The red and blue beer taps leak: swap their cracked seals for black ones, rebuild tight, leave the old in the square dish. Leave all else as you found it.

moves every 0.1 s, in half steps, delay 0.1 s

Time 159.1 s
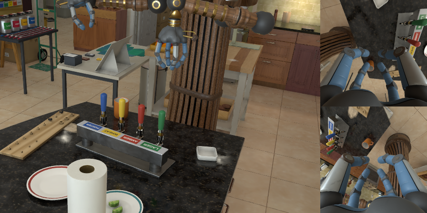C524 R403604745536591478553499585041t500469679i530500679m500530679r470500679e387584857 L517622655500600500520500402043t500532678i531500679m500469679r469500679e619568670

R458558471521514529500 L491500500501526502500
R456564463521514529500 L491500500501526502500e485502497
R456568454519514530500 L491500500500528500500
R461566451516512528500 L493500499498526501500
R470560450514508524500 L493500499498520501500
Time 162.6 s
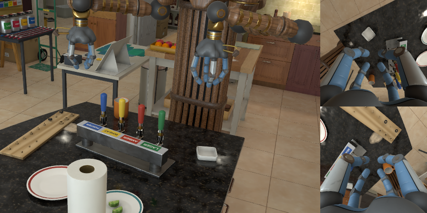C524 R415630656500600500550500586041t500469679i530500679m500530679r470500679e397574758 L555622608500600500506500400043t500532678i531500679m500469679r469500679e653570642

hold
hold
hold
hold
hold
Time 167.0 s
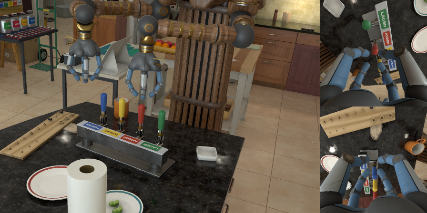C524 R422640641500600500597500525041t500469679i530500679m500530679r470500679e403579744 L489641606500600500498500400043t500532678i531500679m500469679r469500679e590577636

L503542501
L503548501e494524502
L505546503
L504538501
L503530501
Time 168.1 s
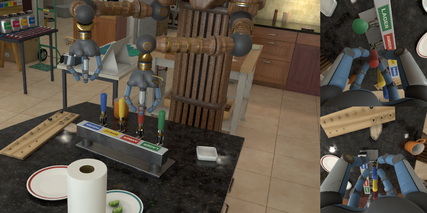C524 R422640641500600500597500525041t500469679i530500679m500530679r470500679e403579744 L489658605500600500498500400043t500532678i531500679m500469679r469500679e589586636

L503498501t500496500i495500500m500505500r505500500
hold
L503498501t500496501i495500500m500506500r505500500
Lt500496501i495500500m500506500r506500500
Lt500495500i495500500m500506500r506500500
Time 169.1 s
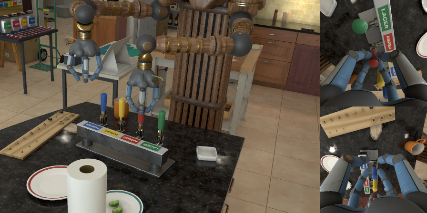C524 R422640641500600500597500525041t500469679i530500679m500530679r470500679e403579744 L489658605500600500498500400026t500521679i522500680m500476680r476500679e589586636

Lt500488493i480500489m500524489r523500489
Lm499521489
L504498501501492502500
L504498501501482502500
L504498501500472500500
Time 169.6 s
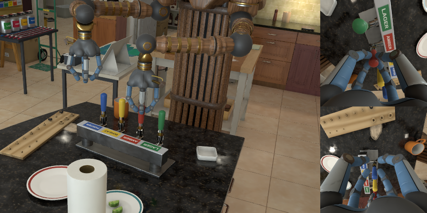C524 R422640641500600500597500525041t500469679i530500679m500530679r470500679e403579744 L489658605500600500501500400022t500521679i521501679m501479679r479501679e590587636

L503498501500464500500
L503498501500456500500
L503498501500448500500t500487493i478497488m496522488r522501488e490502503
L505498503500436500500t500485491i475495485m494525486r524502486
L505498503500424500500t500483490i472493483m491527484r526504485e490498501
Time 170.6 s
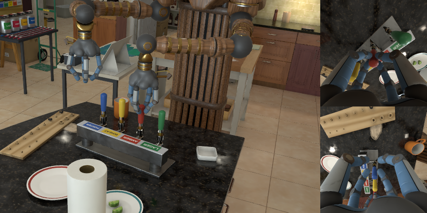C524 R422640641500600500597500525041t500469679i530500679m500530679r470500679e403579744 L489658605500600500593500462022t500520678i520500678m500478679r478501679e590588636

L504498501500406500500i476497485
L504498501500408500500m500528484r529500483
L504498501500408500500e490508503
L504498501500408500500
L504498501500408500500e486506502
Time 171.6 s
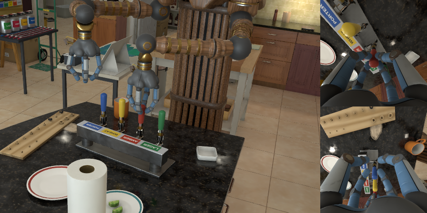C524 R422640641500600500597500525041t500469679i530500679m500530679r470500679e403579744 L489658605500600500518500598022t500520678i519499678m499478680r478501680e589590636

L504498501500408500500e492502502
L505498503500408500500
L505498503500408500500
L504498501500408500500e490508503
L503498501498408501500
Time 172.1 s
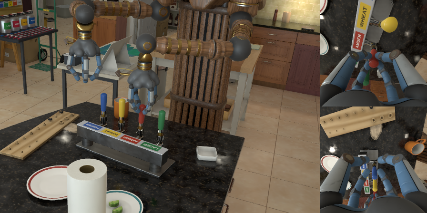C524 R422640641500600500597500525041t500469679i530500679m500530679r470500679e403579744 L489658605500600500435500576022t500520678i519499678m499478680r478501680e589592636

L503498503498414501500t499484491i476498485m500529482r530499482
L503498503500448500500
hold
L503498501498498501500
hold
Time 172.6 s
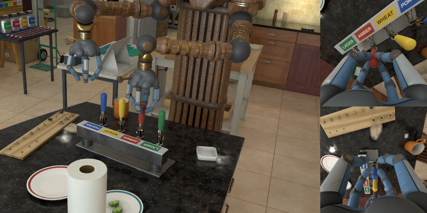C524 R422640641500600500597500525041t500469679i530500679m500530679r470500679e403579744 L489658605500600501404500528022t500520678i519499678m499478680r478501680e589593636

L504498501
Lt499488494i482499490m500522488r523499488
L504498501500504500500t500496498i494500497m500508497r508499497e490494501
L504498501500508500500t500501500i501500500m500499500r499500500
L503498501498510501500t500501500i501500500m500499500
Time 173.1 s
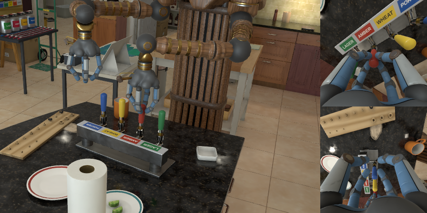C524 R422640641500600500597500525041t500469679i530500679m500530679r470500679e403579744 L489658605500600500404500529023t500521678i520500679m499478680r477501680e589593636

L503498501498514501500t500502499i501500499m500498499r499500499
L503498501500530500500t500502499i502500499m500498499r498500499
L503500503500548500500t500505499i506500499m501495499r495499499
L503498503500568500500t500505500m501496499e490492501
L503498501500584500500t500503501i504501501m501498500r498499500
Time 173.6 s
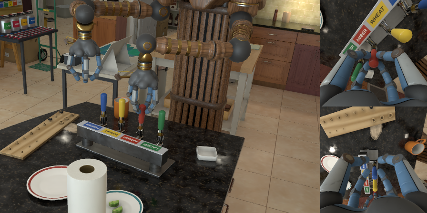C524 R422640641500600500597500525041t500469679i530500679m500530679r470500679e403579744 L489658605500600500418500557032t500525678i524499678m499473679r473501679e589593636

L503498501501590502500
L503500503501592502500r501500500e492496501
L504500501500592500500
L504498501500592500500
L503498503500592500500e488498502
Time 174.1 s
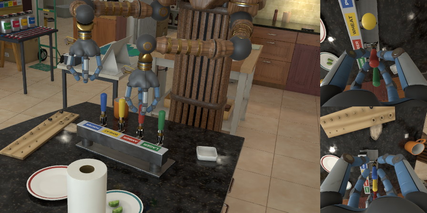C524 R422640641500600500597500525041t500469679i530500679m500530679r470500679e403579744 L489658605500600500491500600035t500527679i527500679m500472679r472500679e589590636

L503498501500590500500
L503498501500590500500e490498503
L503500503500592500500
L503498503500592500500e492496502
L503498501500592500500
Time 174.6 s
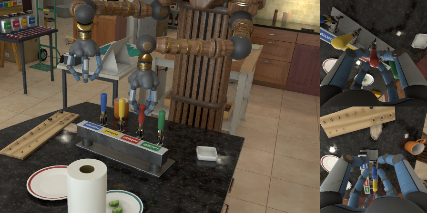C524 R422640641500600500597500525041t500469679i530500679m500530679r470500679e403579744 L489658605500600500571500571035t500527679i527500679m500472679r472500679e589590636

L503498501500592500500e492494502
L503500501501592502500
L504498501500592500500
L505498503500592500500e492498502
L503500503500592500500
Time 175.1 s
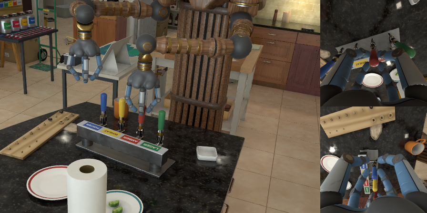C524 R422640641500600500597500525041t500469679i530500679m500530679r470500679e403579744 L489658605500600500599500490035t500527679i527500679m500472679r472500679e589589636

L503498501498592501500
L503500501500592500500e490500503
L503498501500590500500
L503498501500590500500e490498503
L503500503500592500500
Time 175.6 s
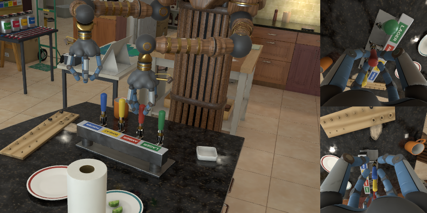C524 R422640641500600500597500525041t500469679i530500679m500530679r470500679e403579744 L488658605500600500555500417035t500527679i527500679m500472679r472500679e589588636

L503498503501592502500e494502502
L503500503501592502500
L504498501498592501500e490498501
L503498501498592501500
L503498501500592500500e490498503
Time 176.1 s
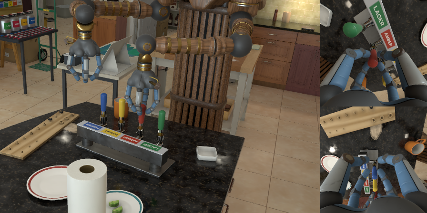C524 R422640641500600500597500525041t500469679i530500679m500530679r470500679e403579744 L489659605500600500470500404035t500527679i527500679m500472679r472500679e589587636

L503498501500592500500
L503498501501592502500
L505500503501582502500e496500501
L504498501498548501500
hold
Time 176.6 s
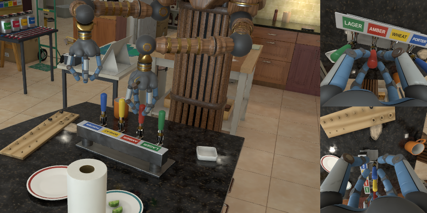C524 R422640641500600500597500525041t500469679i530500679m500530679r470500679e403579744 L488659605500600500410500456035t500527679i527500679m500472679r472500679e589586636

L503500503500502500500
hold
hold
L504498501500496500500t500497501i496500500m500504500r504500500
L504498501500492500500t500496501i494500500m500506500r505500500
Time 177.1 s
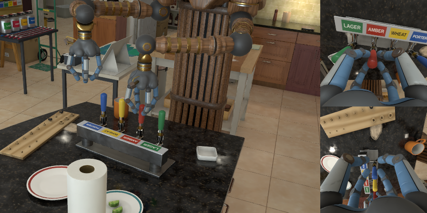C524 R422640641500600500597500525041t500469679i530500679m500530679r470500679e403579744 L488659605500600500409500458035t500527679i527500679m500472679r472500679e589586636

L503498503500490500500t500495500m500506500r506500500
L503498503500484500500t500494499i494500499m500501499r506500499
L503498501501470502500t500494499i499499499m500500499r506500499
L503498501501454502500t500498499i496499498m500505498r504500498
L504498501500432500500t500495497i489499495m500514495r510501495e492502502
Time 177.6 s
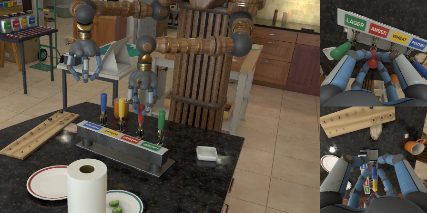C524 R422640641500600500597500525041t500469679i530500679m500530679r470500679e403579744 L488659605500600500419500441025t500520679i523500679m500475679r478499679e589586636

L504498501500414500500t500491494i482499491m499520491r516501491
L503496501500406500500t500489493i480499489m499520489r518501490
L503496501500406500500i481498490m499519490e486506502
L503496501500406500500t500489494m500518490
L503496501500406500500e490502503
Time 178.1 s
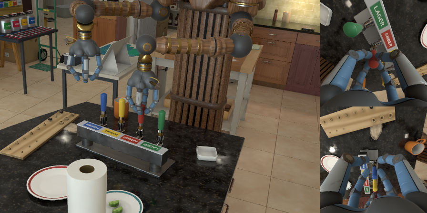C524 R422640641500600500597500525041t500469679i530500679m500530679r470500679e403579744 L488659605500600500489500401022t500520678i521501679m500479679r479500679e589587636

L503496503500406500500
L503496503500406500500e488500502
L503496501500406500500
L503496501500406500500
L503496501500406500500e490506503
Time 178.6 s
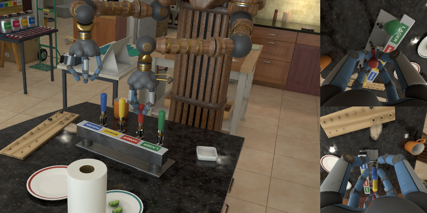C524 R422640641500600500597500525041t500469679i530500679m500530679r470500679e403579744 L488659605500600500572500430022t500520678i521502679m500479679r479500679e589588636

L504496501500406500500
L504496501500406500500e492504502
L504496501500406500500i482496490m499518490
L503496501500406500500e488500502
L503496501500406500500
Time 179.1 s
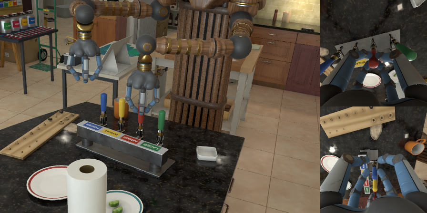C524 R422640641500600500597500525041t500469679i530500679m500530679r470500679e403579744 L488659605500600501599500513022t500520678i521501679m500479679r479500679e589589636

L504496501500406500500
L505496503500406500500e492506502
L503496503500406500500
L503496501500406500500
L504496501500406500500e488504502
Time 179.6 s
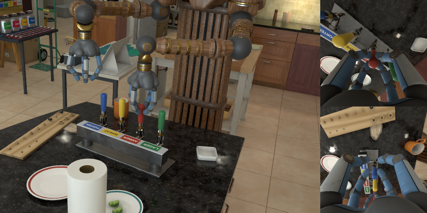C524 R422640641500600500597500525041t500469679i530500679m500530679r470500679e403579744 L488659605500600501551500586022t500520678i521501679m500479679r479500679e589590636

L504496501500406500500
L503496501500406500500
L503496501500406500500e490504503
L505496503500408500500
L505496503500408500500
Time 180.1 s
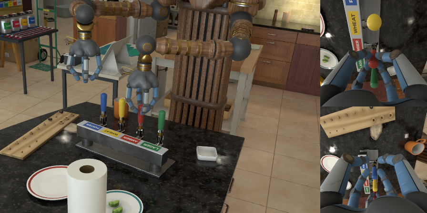C524 R422640641500600500597500525041t500469679i530500679m500530679r470500679e403579744 L488659605500600500464499593022t500520678i521501679m500479679r479500679e589591636

L504496501500406500500e488504502
L503496501500406500500
L503496503500406500500
L503496503500414500500e490506503
L503496501500450500500
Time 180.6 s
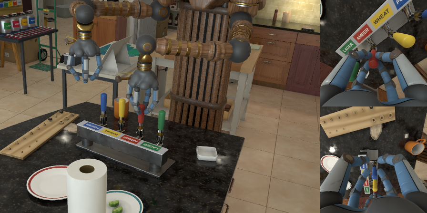C524 R422640641500600500597500525041t500469679i530500679m500530679r470500679e403579744 L488659605500600501405500531022t500520678i521501679m500479679r479500679e589593636

L503496501498484501500
hold
hold
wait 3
L503494501500500500500t500493497i487496494m500513494r512501494
hold
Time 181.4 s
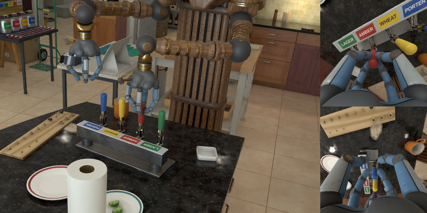C524 R422640641500600500597500525041t500469679i530500679m500530679r470500679e403579744 L488659605500600500401500517022t500520678i521501679m500479679r479500679e589593636

Li487496493
Lr513501493
Lm500513493r512501493
L505494503500502500500t500497498i494498497m500506497r506501497
L505494503500506500500t500501500i500500501m501500500r500500501
L503496501500508500500i501500500m500499500r499500500
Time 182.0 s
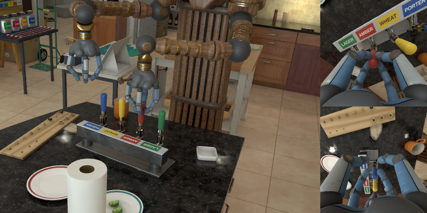C524 R422640641500600500597500525041t500469679i530500679m500530679r470500679e403579744 L488658605500600500402500518024t500521679i521501679m499478679r478501679e589593636

L503496501500510500500t500501500i502500500m500498500r499500500
L503498503500524500500t500502499i502500499m500498499r498500499
L505498503501540502500t500503499i503500499m500497499r497500499
L504498501501560502500t500504500i504500499m501497499r496499499e492496501
L504498501500580500500
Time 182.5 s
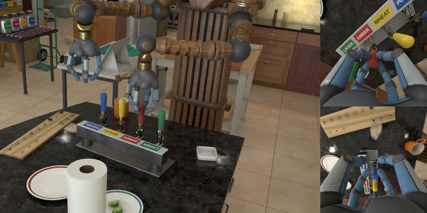C524 R422640641500600500597500525041t500469679i530500679m500530679r470500679e403579744 L488658605500600500409500542030t500524678i525501679m499474679r475501679e589593636

L503498501500590500500
L503500503500594500500i501499500e488498502
L503498503500594500500
L503498501500594500500e492492502
L503500501500594500500
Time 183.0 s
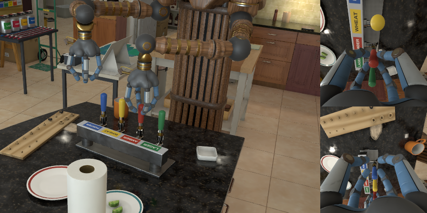C524 R422640641500600500597500525041t500469679i530500679m500530679r470500679e403579744 L488658605500600500474500597034t500527679i527500679m500473679r473500678e589591636

L504498501500594500500
L505498503501594502500e496498501
L504498501501594502500
L503496501500594500500e490496503
L503498503500592500500
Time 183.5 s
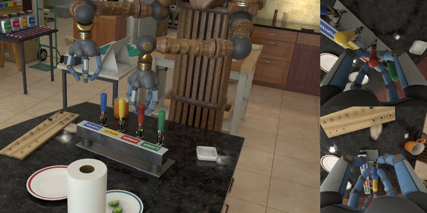C524 R422640641500600500597500525041t500469679i530500679m500530679r470500679e403579744 L488658605500600500560500580034t500527679i527500679m500473679r473500678e589590636

L503498501500592500500e490498503
L503500501500594500500
L503498501498594501500e490494501
L503498503498594501500
L504496501500594500500
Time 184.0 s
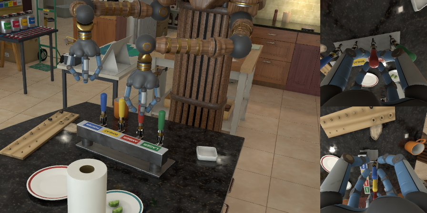C524 R422641641500600500597500525041t500469679i530500679m500530679r470500679e403579744 L488658605500600500600500503034t500527679i527500679m500473679r473500678e589588636

L504498501500594500500e492496502
L503498501500594500500
L503498503500594500500
L503500503500594500500e492500502
L504498501500592500500
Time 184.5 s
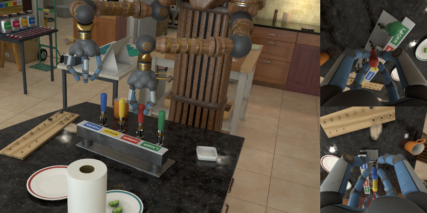C524 R422640641500600500597500525041t500469679i530500679m500530679r470500679e403579744 L488658605500600500564500423034t500527679i527500679m500473679r473500678e589588636

L504496501500592500500
L503498503501594502500e494498502
L503498503499594503500
L503496501498594501500
L503498501500594500500e489504504
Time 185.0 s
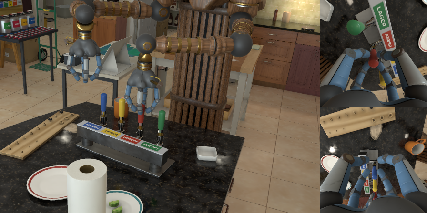C524 R422640641500600500597500525041t500469679i530500679m500530679r470500679e403579744 L488658605500600500479500402034t500527679i527500679m500473679r473500678e589586636

L503500501500594500500
L504500501500594500500e492496502
L505500503500592500500
L503494501499564503500
L503496501501526502500
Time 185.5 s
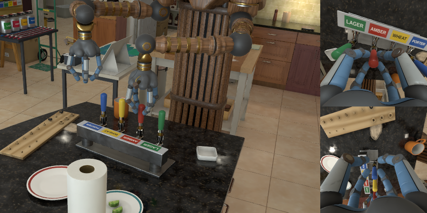C524 R422640641500600500597500525041t500469679i530500679m500530679r470500679e403579744 L488658605500600500412500453034t500527679i527500679m500473679r473500678e589586636

L504498501
hold
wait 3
L503500503
hold
hold
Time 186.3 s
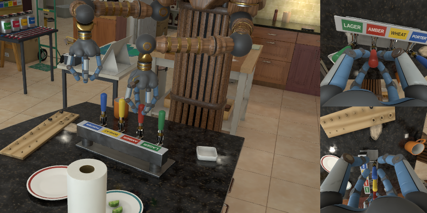C524 R422640641500600500597500525041t500469679i530500679m500530679r470500679e403579744 L488658605500600500409500458034t500527679i527500679m500473679r473500678e589586636

hold
L504498501500498500500t500496500i497500500m500503500r503500500
L504498501500494500500t500495500i496500500m500504500r504500500
L503498501498490501500i496500500m500504500
L503498501498484501500t500495500i495500500m500505500r504500500
L503498501500470500500t500495500i495500500m500505500r504500500e486500502
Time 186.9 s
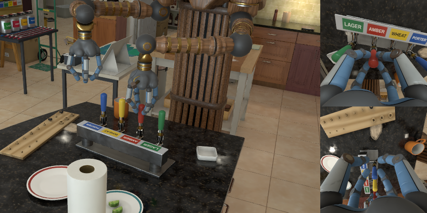C524 R422640641500600500597500525041t500469679i530500679m500530679r470500679e403579744 L488658605500600500411500454027t500522679i524500679m500476679r476500678e589586636

L504498501500454500500t500501500i498500500m499500500r504500500
L505500503500432500500t500499499m499502499r500501500
L503500503500414500500t500494497i492500496m499509496r506500497e490508503
L503498501500408500500t500488495i486499493m500515493r512500493e486502502
L503498501500406500500t500486493i481499490m500519490r517500490
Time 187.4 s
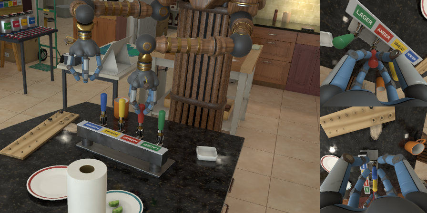C524 R422640641500600500597500525041t500469679i530500679m500530679r470500679e403579744 L488658605500600500447500415024t500521679i522500679m500477679r478500679e589587636

L503498501500406500500r517501491e490504503
L503498503500406500500
L503498503500406500500m499519490e490506503
L503498501501406502500
L503498501500406500500e490504503
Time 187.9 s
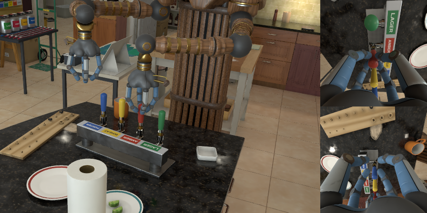C524 R422640641500600500597500525041t500469679i530500679m500530679r470500679e403579744 L488658605500600500534500406022t500519679i521500679m501478679r479499678e589587636

L503498501500406500500
L503498501500406500500e490506503
L504498501500406500500
L503498501500406500500e490506503
L503498501500406500500
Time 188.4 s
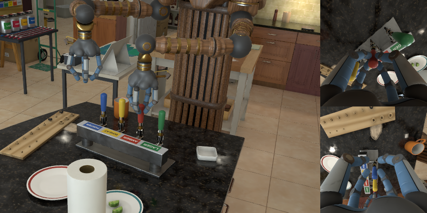C524 R422640641500600500597500525041t500469679i530500679m500530679r470500679e403579744 L488658605500600500595500468022t500519679i521500679m500478679r479499678e589588636

L503498501498406501500e492506502
L503498501499406503500
L504498501501406502500e496500501
L504498501500406500500
L503498501500406500500
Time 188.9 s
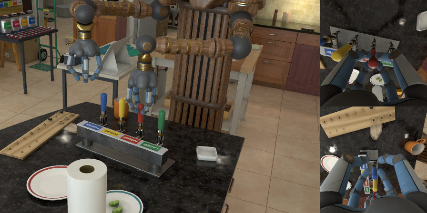C524 R422640641500600500597500525041t500469679i530500679m500530679r470500679e403579744 L488658605500600500584500555022t500519679i521500679m500478679r479499678e589589636

L503498501500406500500e490508503
L504498501500406500500
L504498501498406501500
L504496501498406501500e492508502
L504498501500406500500
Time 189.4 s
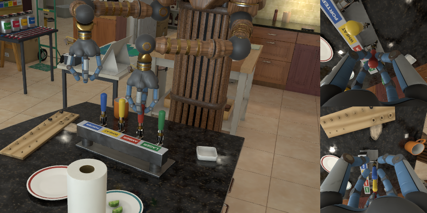C524 R422640641500600500597500525041t500469679i530500679m500530679r470500679e403579744 L488658605500600500509500600022t500519679i521500679m500478679r479499678e589591636

L503498501500406500500e490502503
L503498503498406501500
L505498503498406501500
L504496501500406500500e490506503
L503496501500406500500
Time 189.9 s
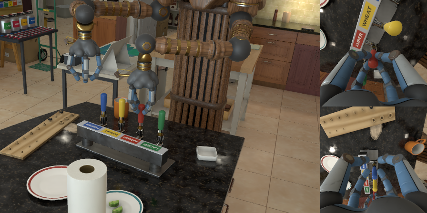C524 R422640641500600500597500525041t500469679i530500679m500530679r470500679e403579744 L488658605500600500427500568022t500519679i521500679m500478679r479499678e589592636

L503498501500416500500
L503498503500450500500
L505498503498484501500
Lt500490495i486499492m500517491r514502493
Lt500492496i488499494m500514493r511502494
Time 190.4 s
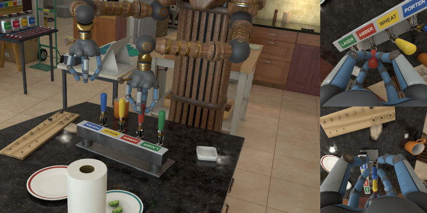C524 R422640641500600500597500525041t500469679i530500679m500530679r470500679e403579744 L488658605500600500401500517022t500519679i521500679m500478679r479499678e589594636

Lt500494497i492499496m500510495r508501496
L503498501500504500500t500498499i497500499m500503499r502500499e488494502
L503498501500508500500t500501500i501500500m500499500r500499500
L503498501500510500500i501500500m500499500r499500500
L503498501500516500500t500502500i502500500m500498500r498500500
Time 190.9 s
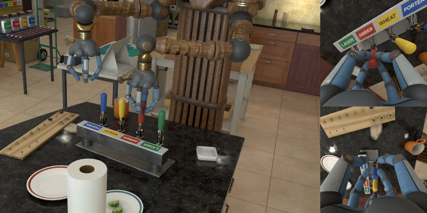C524 R422640641500600500597500525041t500469679i530500679m500530679r470500679e403579744 L488658605500600500402500520024t500521679i522500679m500477680r478500679e589593636

L504498501500532500500t500502499i502500499m500498499r498500499
L504498501500550500500t500506499i505500499m500496499r495500499
L503498503500570500500t500505500i504500500r495500500e490492501
L503498503500586500500m500498500r497500501
L503496501501592502500
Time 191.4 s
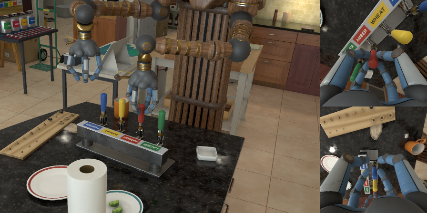C524 R422640641500600500597500525041t500469679i530500679m500530679r470500679e403579744 L488658605500600500417500556034t500526678i526500678m500473679r473500678e589592636

L504500501501594502500e496498501
L504500501500594500500m500501500r501500500
L503498501500594500500e488492502
L503498503500594500500
L503496501500594500500
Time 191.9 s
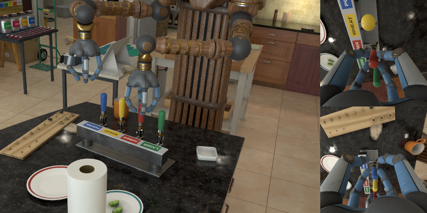C524 R422640641500600500597500525041t500469679i530500679m500530679r470500679e403579744 L488658605500600500492500600035t500527679i527500679m500473679r473500679e589590636

L503498501500594500500e490498503
L503498501500594500500
L505498503500592500500e490494501
L505498503500592500500
L503496501500594500500
